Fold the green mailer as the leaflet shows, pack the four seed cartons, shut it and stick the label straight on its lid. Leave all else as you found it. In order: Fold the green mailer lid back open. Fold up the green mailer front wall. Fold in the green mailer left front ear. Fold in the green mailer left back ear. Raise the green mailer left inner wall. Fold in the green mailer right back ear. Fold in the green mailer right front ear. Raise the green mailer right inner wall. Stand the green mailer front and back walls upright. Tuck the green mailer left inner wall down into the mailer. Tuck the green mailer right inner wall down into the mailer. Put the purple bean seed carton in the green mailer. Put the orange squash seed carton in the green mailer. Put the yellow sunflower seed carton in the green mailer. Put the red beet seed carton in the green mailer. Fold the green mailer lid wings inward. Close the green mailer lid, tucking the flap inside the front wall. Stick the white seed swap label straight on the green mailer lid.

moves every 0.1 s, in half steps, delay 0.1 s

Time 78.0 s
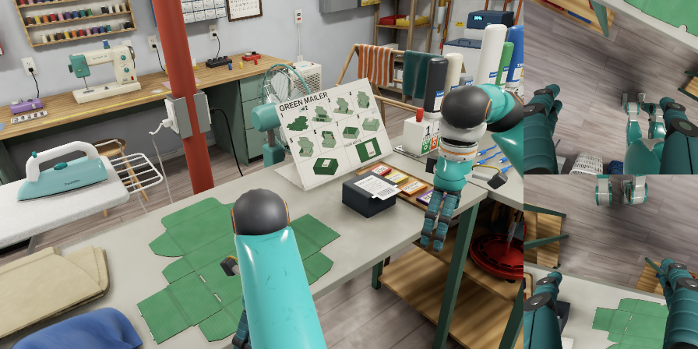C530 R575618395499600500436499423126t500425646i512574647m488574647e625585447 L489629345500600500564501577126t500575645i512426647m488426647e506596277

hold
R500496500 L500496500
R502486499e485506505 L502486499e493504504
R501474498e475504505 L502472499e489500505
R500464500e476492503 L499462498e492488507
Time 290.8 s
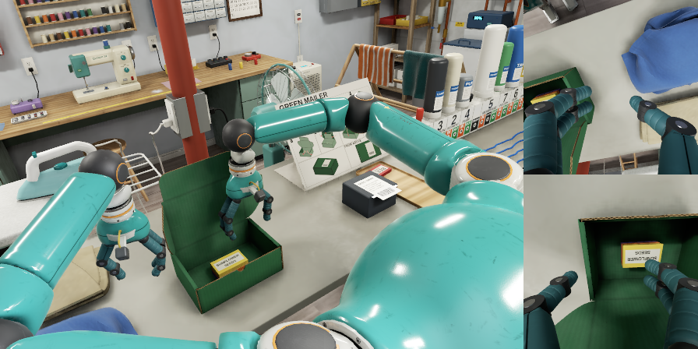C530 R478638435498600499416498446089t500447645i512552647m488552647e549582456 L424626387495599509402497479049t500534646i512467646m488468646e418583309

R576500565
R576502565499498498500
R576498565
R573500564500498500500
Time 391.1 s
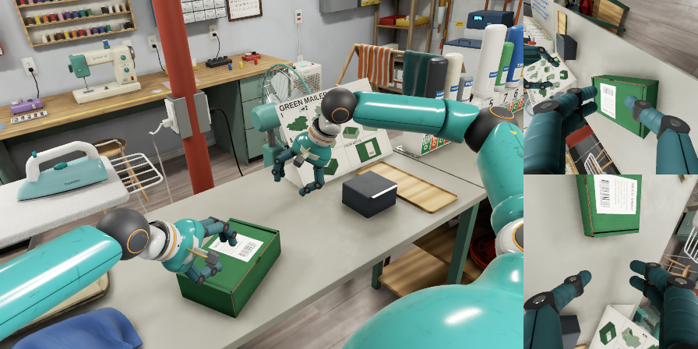C530 R505617444457587525425450543050t500466645i512533647m488533647e603582417 L467619384543571556457571444035t500527646i512475647m488475647e403571288

hold
hold
hold
hold
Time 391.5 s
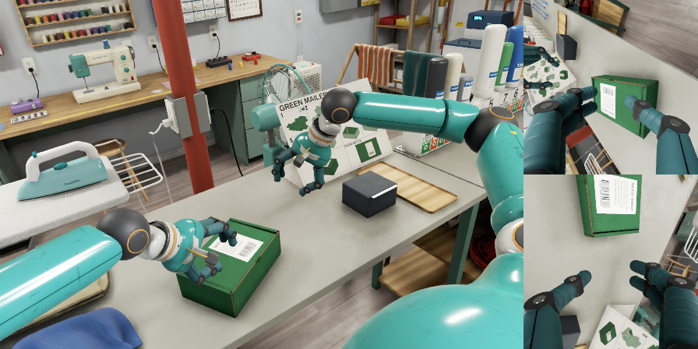C530 R505617444457587525425450543050t500466645i512533647m488533647e603582417 L467619385543571556457571444035t500527646i512475647m488475647e403571288

hold
hold
hold
hold
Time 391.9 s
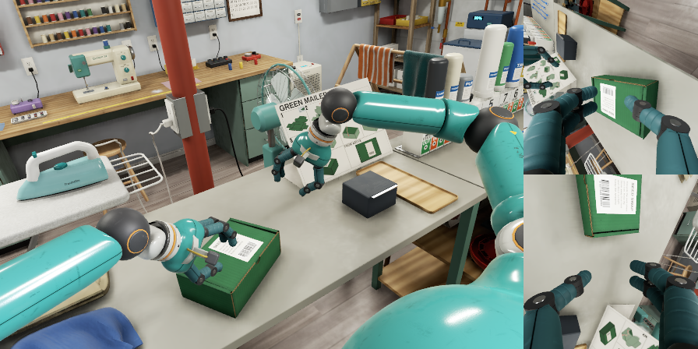C530 R505617444457587525425450543050t500466645i512533647m488533647e603582417 L467619385543571556457571444035t500527646i512475647m488475647e403571288

done
